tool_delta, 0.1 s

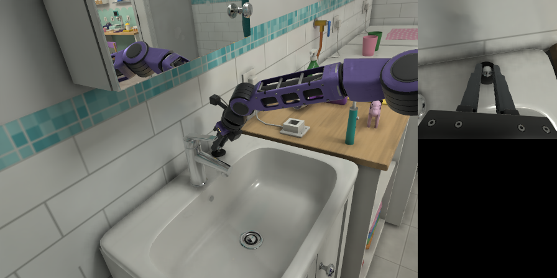R -31 476 802, -36 80 47, 80 0 60, 19. Camera 1347, -6 49 87, 99 13 0

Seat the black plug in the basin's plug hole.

R504500471500500500481
